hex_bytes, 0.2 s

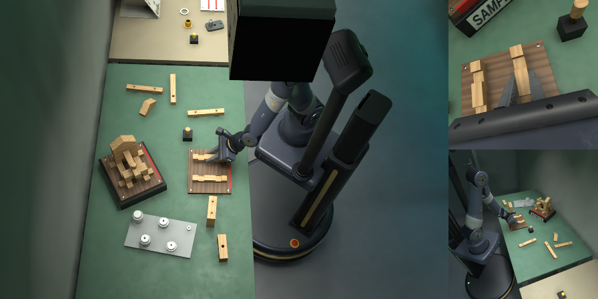R 61 1579 897, -66 75 -2, -2 0 100, 22. Base. Camera 1620, 7 86 51, 100 -8 0

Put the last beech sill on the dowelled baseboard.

7DE800824800800800E97800800800
